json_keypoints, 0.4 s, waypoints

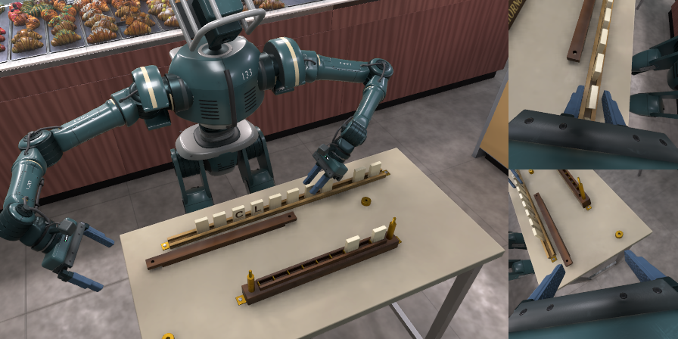R 473 -441 1036, 22 61 -76, 94 -34 0, 110. L 329 179 909, 0 -63 -78, -100 0 0, 34. Base. Camera 1137 -306 1834, -69 26 -67, 37 93 -3
{"right": {"points": [447.0, -514.3, 1127.7, 411.7, -419.3, 1036.3, 534.1, -463.1, 1035.9]}, "left": {"points": [329.5, 254.8, 1001.9, 302.5, 179.4, 908.6, 356.3, 179.3, 908.6]}, "base": [0.0, 0.0, 0.000]}

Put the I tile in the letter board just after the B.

{"right": {"points": [446.4, -515.6, 1126.3, 411.6, -419.5, 1035.9, 534.2, -462.9, 1036.1]}, "left": {"points": [329.6, 254.8, 1002.2, 318.6, 179.4, 908.9, 340.5, 179.4, 908.9]}, "base": [0.4, -0.5, 0.000]}
